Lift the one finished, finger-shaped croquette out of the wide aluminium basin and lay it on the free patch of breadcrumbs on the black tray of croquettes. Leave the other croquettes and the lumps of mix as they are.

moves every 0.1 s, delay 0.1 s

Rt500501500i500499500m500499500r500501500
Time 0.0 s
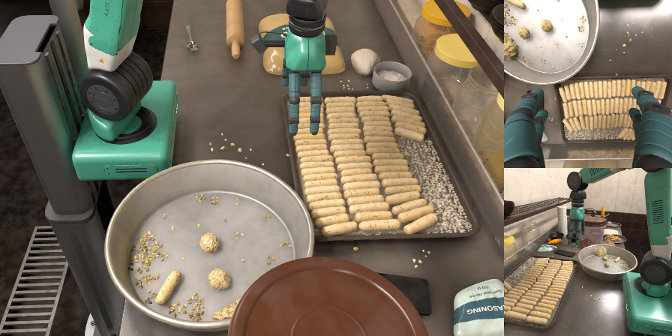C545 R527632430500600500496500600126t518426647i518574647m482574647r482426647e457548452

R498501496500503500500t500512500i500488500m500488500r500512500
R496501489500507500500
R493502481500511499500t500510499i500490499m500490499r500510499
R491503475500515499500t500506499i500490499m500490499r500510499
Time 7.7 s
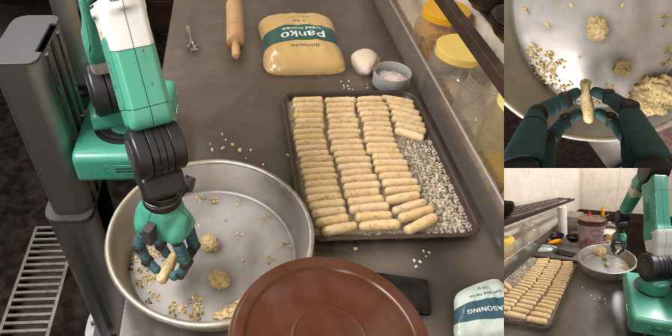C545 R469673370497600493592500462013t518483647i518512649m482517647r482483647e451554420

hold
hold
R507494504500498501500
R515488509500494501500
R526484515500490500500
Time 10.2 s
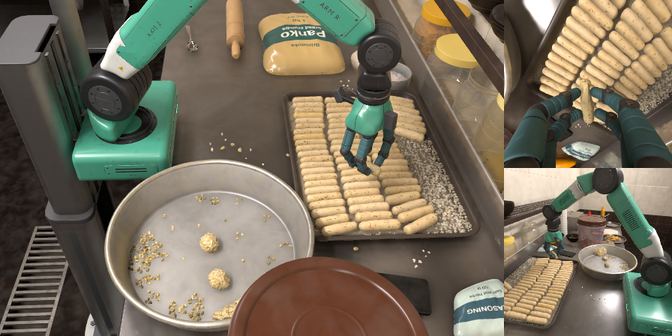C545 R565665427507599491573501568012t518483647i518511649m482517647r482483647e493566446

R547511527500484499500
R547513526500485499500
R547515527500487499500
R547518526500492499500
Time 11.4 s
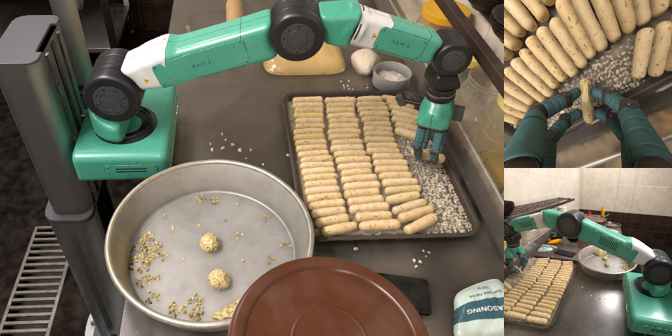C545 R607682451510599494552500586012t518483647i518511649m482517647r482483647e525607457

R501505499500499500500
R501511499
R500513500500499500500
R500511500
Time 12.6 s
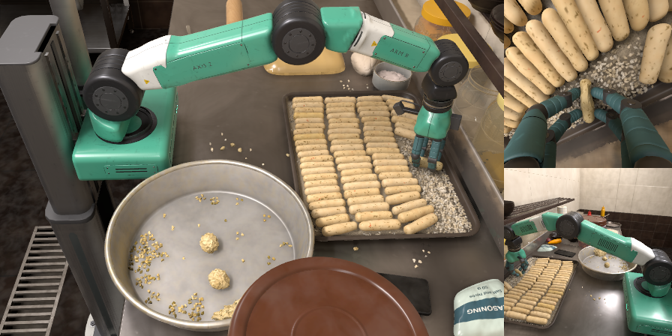C545 R607687451511599494551500586017t518482647i518515647m482518647r482482647e526609457

R499490500i500506500
R498482500i500501500
R495474500t500501500
R489468500t500501500i500499500
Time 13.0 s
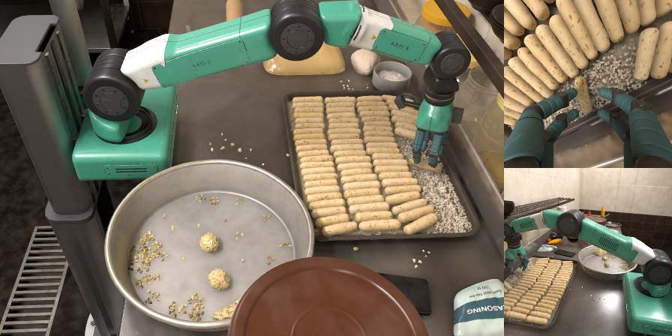C545 R606682451511599494551500586031t518477647i518523647m482523647r482477647e525607457

R482464501
R474464501
R469468502
R469474502
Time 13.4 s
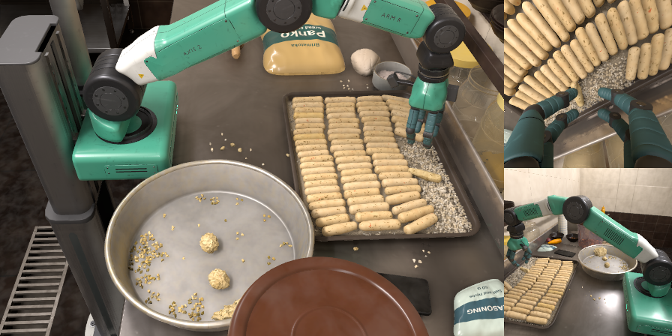C545 R598667451511599494551500586029t518478647i518523646m482523647r482477647e518593457

R471479502
R477486501
R483490501
R491495501
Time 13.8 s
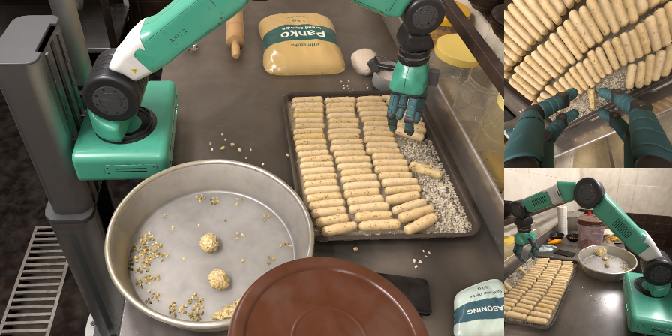C545 R587660451511599494551500586029t518478647i518523646m482523647r482477647e508578457

hold
hold
hold
hold
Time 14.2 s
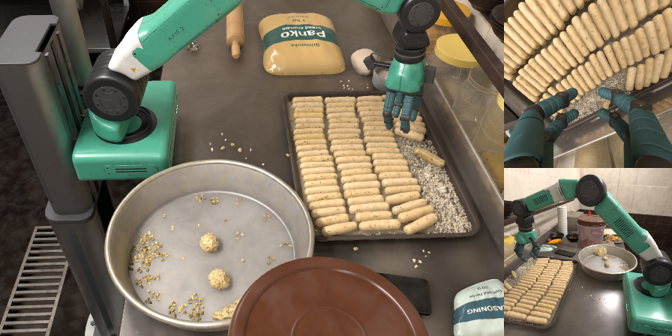C545 R586659452511599494551500586029t518478647i518523646m482523647r482477647e506576458

hold
hold
hold
hold
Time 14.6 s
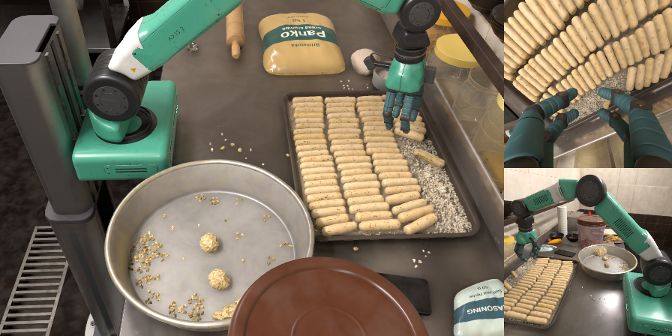C545 R586659452511599494551500586029t518478647i518523646m482523647r482477647e506576458

hold
hold
hold
hold
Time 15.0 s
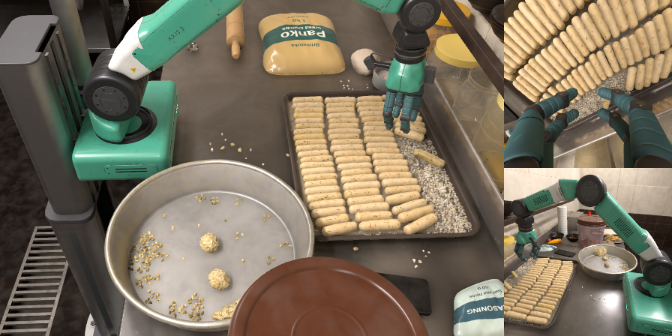C545 R586659452511599494551500586029t518478647i518523646m482523647r482477647e506576458

hold
hold
hold
hold
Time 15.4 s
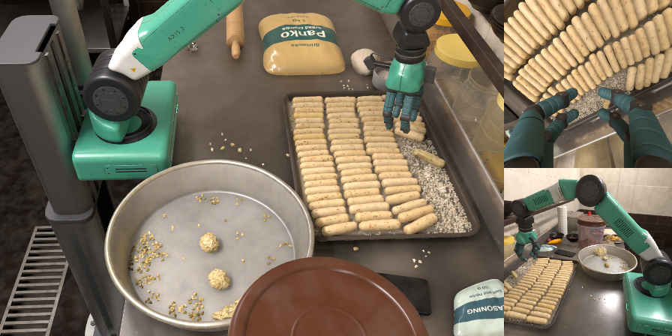C545 R586659452511599494551500586029t518478647i518523646m482523647r482477647e506576458

done
